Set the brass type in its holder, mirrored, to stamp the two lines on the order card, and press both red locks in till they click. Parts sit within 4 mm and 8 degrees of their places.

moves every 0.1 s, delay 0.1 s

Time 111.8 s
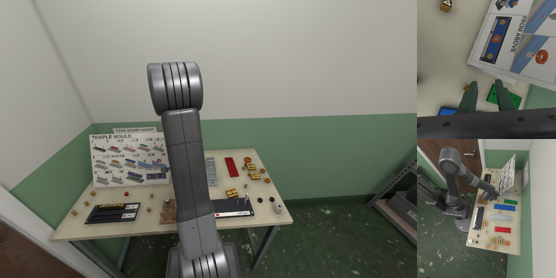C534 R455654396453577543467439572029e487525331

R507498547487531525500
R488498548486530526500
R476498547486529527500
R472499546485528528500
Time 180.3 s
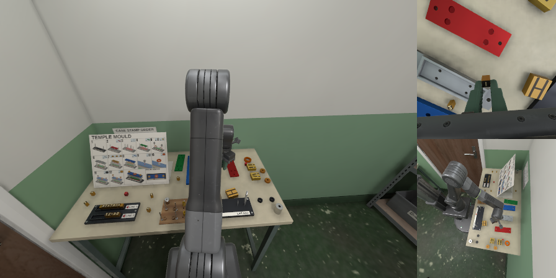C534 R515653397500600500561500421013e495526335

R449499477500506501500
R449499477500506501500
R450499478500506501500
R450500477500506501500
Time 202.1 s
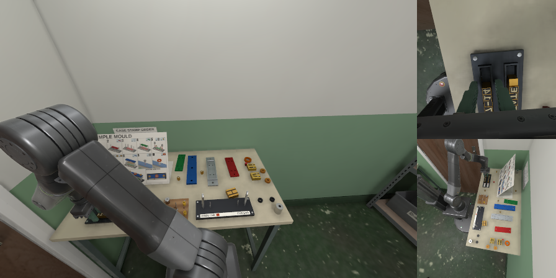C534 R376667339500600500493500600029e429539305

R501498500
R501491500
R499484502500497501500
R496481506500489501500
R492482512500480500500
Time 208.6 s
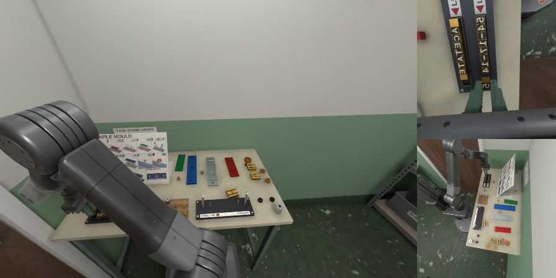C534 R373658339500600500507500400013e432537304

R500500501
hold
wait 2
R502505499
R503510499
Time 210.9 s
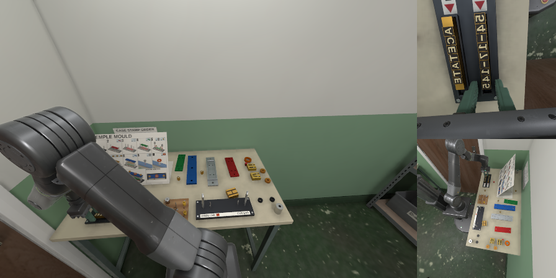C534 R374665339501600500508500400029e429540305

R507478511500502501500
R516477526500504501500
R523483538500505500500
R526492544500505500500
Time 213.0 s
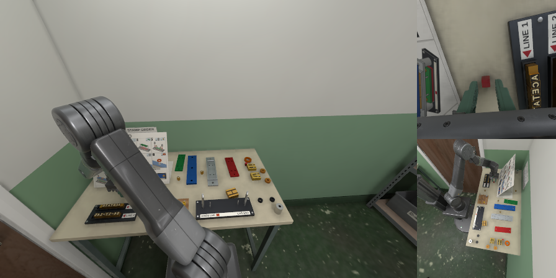C534 R392668369501600500495500400029e435542323

hold
R501499500
hold
R501499500500500500472
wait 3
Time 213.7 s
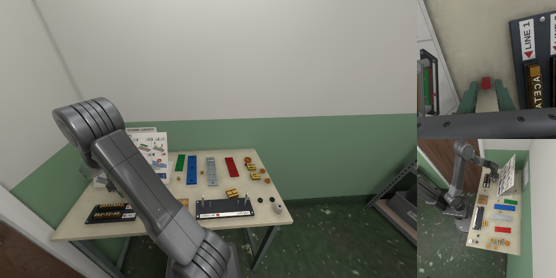C534 R392669369501600500495500400028e435542323

hold
hold
R501494499
R500484498500499501500
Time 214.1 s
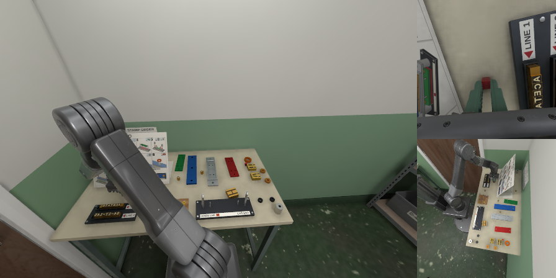C534 R392668369501600500495500400013e435541323

R494472494500498501500
R486465486500497500500
R476469477500496500500
R466481469500495500500
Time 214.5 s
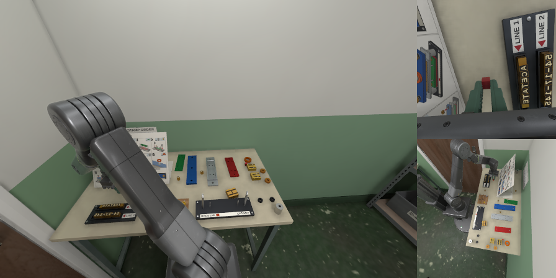C534 R387656365500600500498500400013e438536316

R463494467500495500500
R465503468499495500500
R473509476499496501500
R485512486
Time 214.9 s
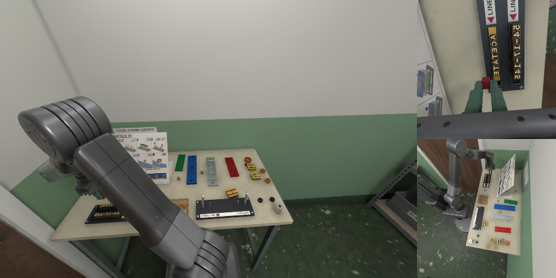C534 R372655352500600500506500400013e431539310

R494511494500499501500
R499505498
hold
hold
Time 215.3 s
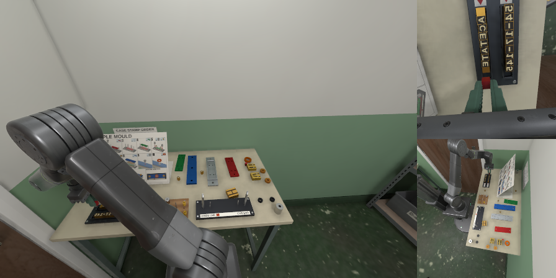C534 R369659349499600500507500400013e429541310

hold
R501505499500500499500
R500511499
R500512499
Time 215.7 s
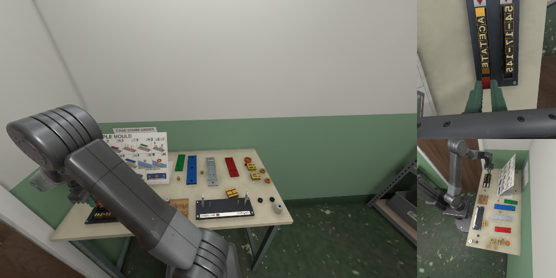C534 R369661349501600500507500400013e428542310

R500508499501500500500
R501506499
R501506500
R501507500
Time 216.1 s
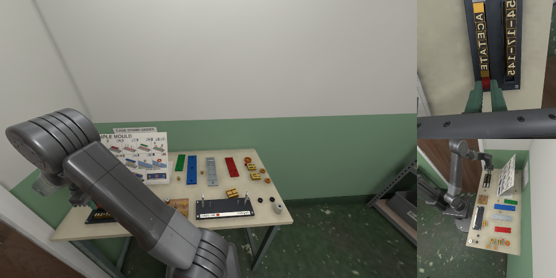C534 R369665349501600501507500400013e426544310

R501506500
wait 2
R501503500
R501505500
R501507500
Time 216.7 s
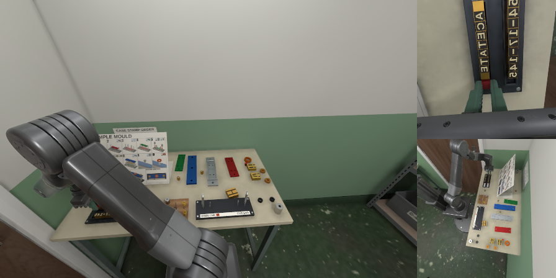C534 R369666349501600501507501400013e425544311

R501509500
hold
hold
R501506500
R501503500
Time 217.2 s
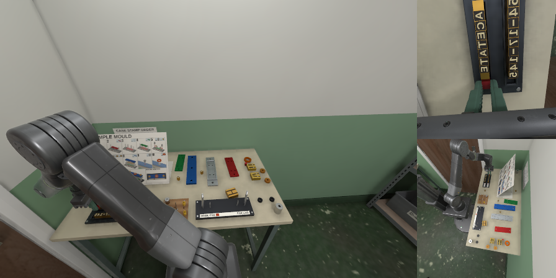C534 R369666349501600501507500400013e424545311

R501500500
R501498500
R501497500500500500500
hold
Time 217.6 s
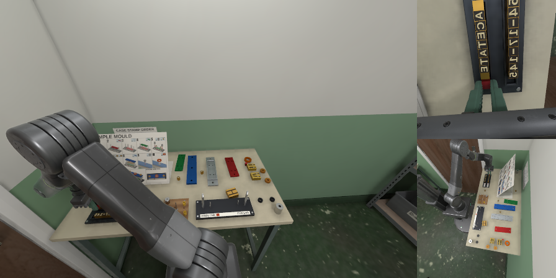C534 R369666349501600500507500400013e425544311

hold
R501497500500500500516
hold
hold
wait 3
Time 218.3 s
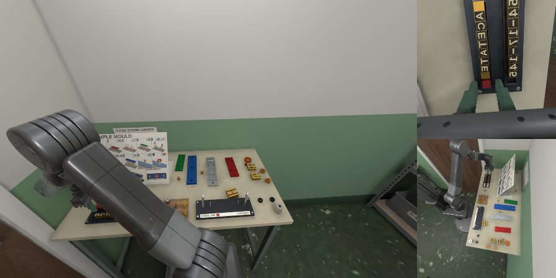C534 R369665349501600500507500400029e425544311

R502495500
R504484500
R514477504500501500500
R530478511500502500500
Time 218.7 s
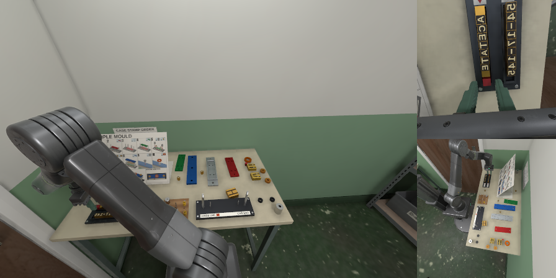C534 R372660350501600500507500400029e429541310

R542484517500503500500
R548491519500503500500
R551497520500503500500
R552499520500503500500
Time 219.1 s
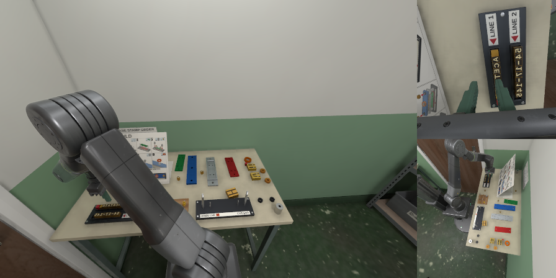C534 R391656358500600500502500400029e441533313

R552500520500503500500
R551500520500503500500
R551499520500503499500
R551499520501503499500
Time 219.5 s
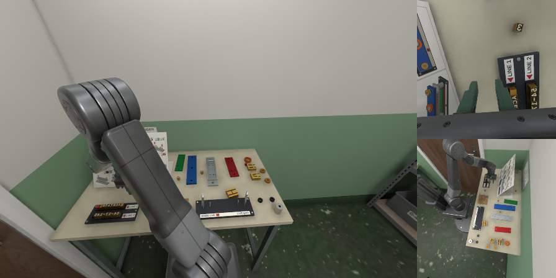C534 R413656367500600500498500400029e452529318

R551500520501503500500
R552500521500503500500
R552499521
R551499520500502499500
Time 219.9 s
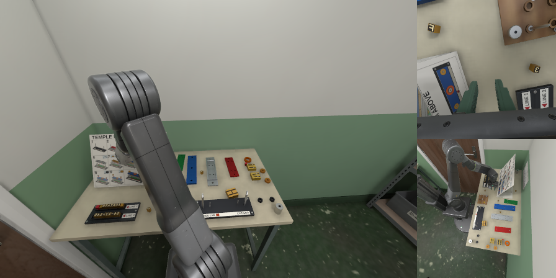C534 R435656376500600500494500400029e462526322

R551499520501503500500
R551499520501503500500
R552500520500503499500
R551500520500503499500
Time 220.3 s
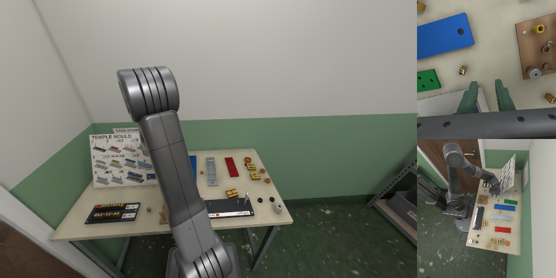C534 R457656385500600500490500401029e471526327

R551500520500503500500
R551499520501503500500
R551499520501503499500
R551499520500503499500
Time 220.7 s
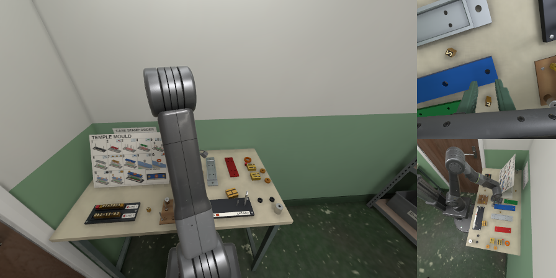C534 R479656393500600500485500401029e481527333

R551499521500503499500
R551500520500503500500
R550500519500503500500
R551499520501503499500
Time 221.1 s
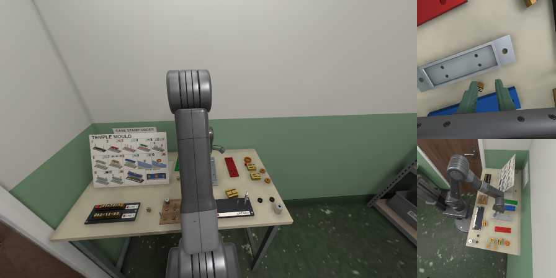C534 R501656402499600499481499402029e490529340

R551499520501503499500
R550499520500503500500
R550500520500503500500
R551500520500503499500
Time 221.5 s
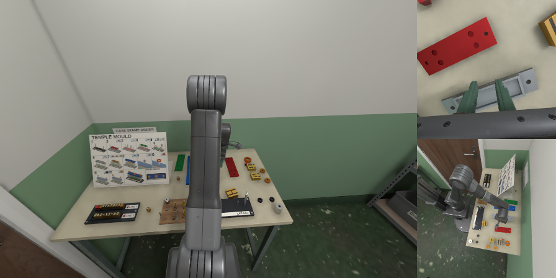C534 R523656411499600500476499403029e501534347

R550499519501503499500
R550499519501503499500
R548501519500503500500
R544504518500503500500
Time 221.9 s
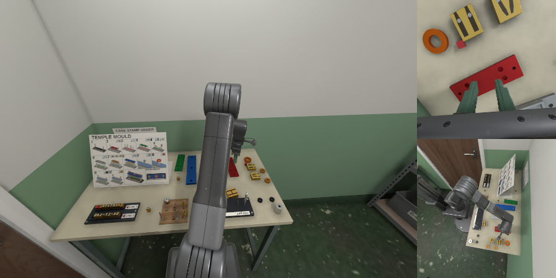C534 R545656420499600500472500404029e512541354

R535506514
R524506509500501499500
R513504504
R505501501
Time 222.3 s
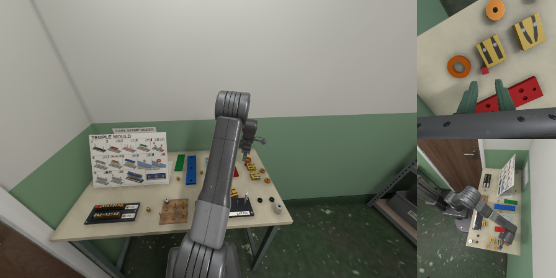C534 R557659425500600499470499405029e518547359

hold
hold
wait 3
R497499498
hold
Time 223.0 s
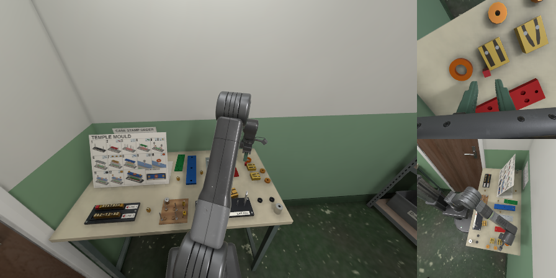C534 R557659425500600500470500405029e518547359

hold
hold
R501506499501501500500
R502513498
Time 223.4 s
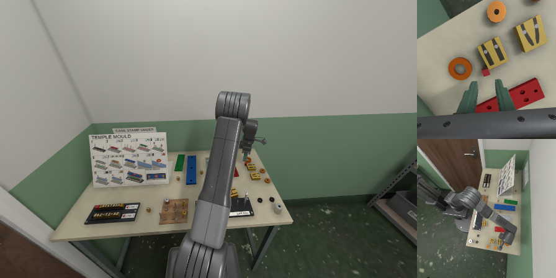C534 R557659425500600500470500405029e519547359

R502518498
R501518498
R501515499
R500510499
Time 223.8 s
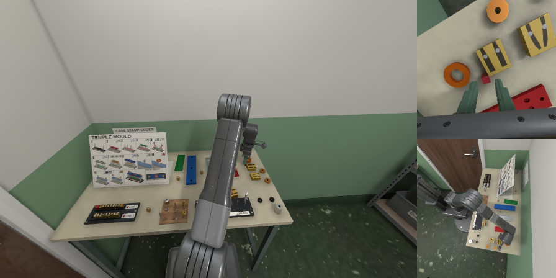C534 R558667424500600500469500405029e520551362

hold
R499500499
hold
hold
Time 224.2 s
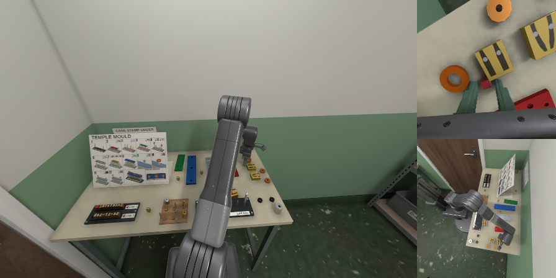C534 R558669424500600500469500405029e520552362

R499499499500500500472
hold
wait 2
R500499497
hold
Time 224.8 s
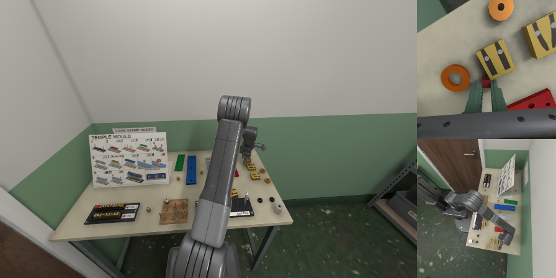C534 R558669424500600501469501405013e520552362

R500497497
R499488497
R497478496
R487468492500499500500
R476464487500497500500
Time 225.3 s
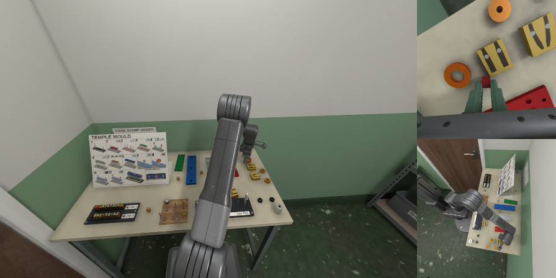C534 R557663424500600501469500405013e518547358

R463472482500497500500
R455486478499497500500
R451495477499497500500
R450498477500497500500
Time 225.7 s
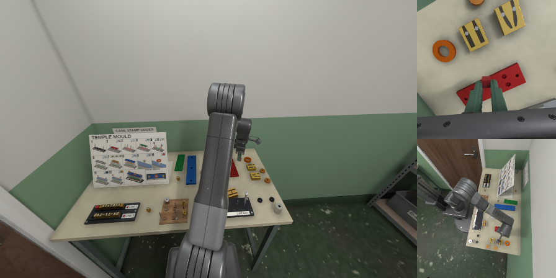C534 R540653416500600500474501403013e508536349

R450499477500498500500
R450499477500498500500
R450499477500497501500
R450499476500497501500
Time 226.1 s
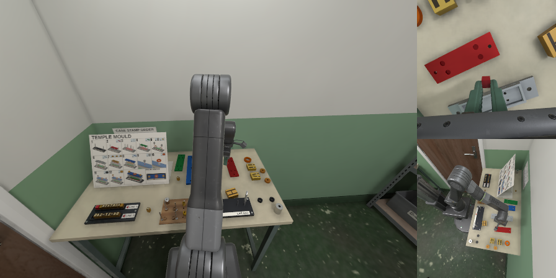C534 R519653407501600501477501403013e497530341

R450500476500497500500
R450500476500497500500
R451499477500497501500
R451499477500497501500
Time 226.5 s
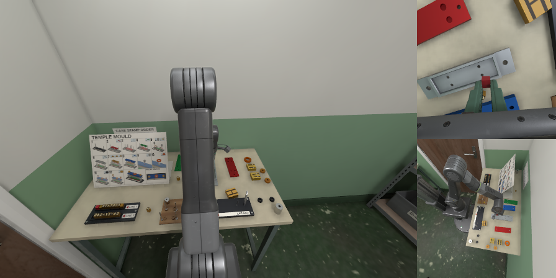C534 R497653397501600501482501402013e487526333

R451499477
R450499477499497500500
R450499477499497501500
R451500476500497501500
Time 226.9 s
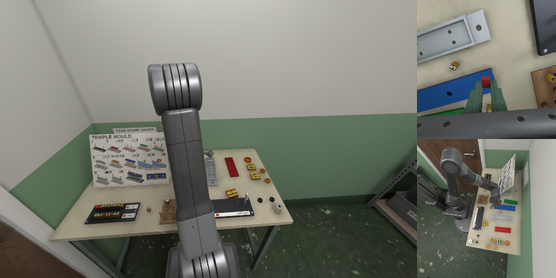C534 R475653387501600500486500401013e479524326

R451499477500497501500
R451499477500497501500
R451500477500497501500
R451500477500497500500
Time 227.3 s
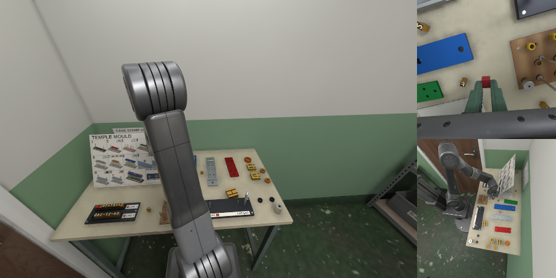C534 R454653377500600501490501400013e471523320

R450499477499497500500
R450499478499498501500
R451499478500498501500
R451500477500497501500
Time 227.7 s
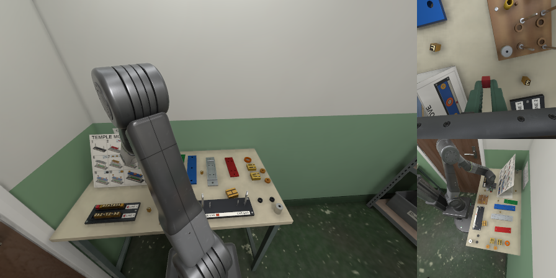C534 R433653367501600500494500400013e462524315

R451500477500497501500
R451500478500497501500
R451499478499497500500
R451499477499497500500
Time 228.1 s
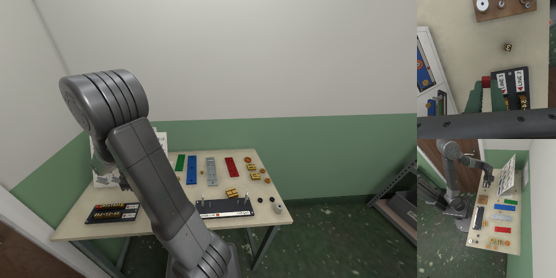C534 R411653358500600501499501400013e452527311

R451499477500497501500
R452499477500497501500
R452500478500497501500
R452501478500497501500
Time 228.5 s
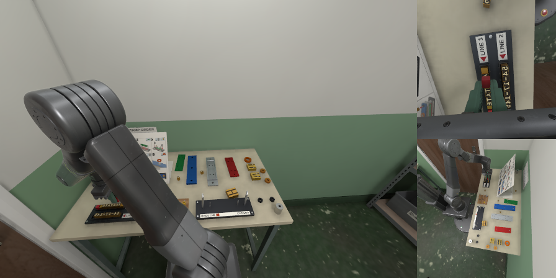C534 R389653348501600501503501400013e441531307

R456503479
R462507482499498500500
R475511489
R488512494500499501500
